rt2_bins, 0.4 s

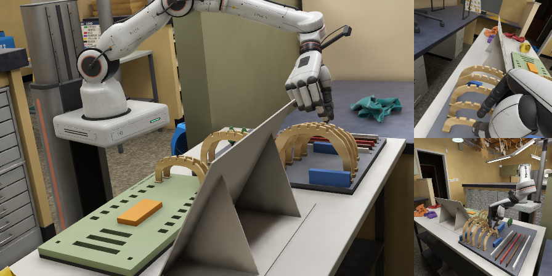R 792 216 143, 35 1 -94, 7 -100 2, 0, tips 21 51 177, 23 82 179, 9 62 105, -14 57 94, -30 55 85. Base. Camera 1502 -1082 575, -64 70 -31, 76 65 -10

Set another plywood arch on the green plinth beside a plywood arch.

0 129 123 116 129 129 126 254 128 128 128 128 128 128 128 128 128 128 128 128 128 128 128 128 128 128
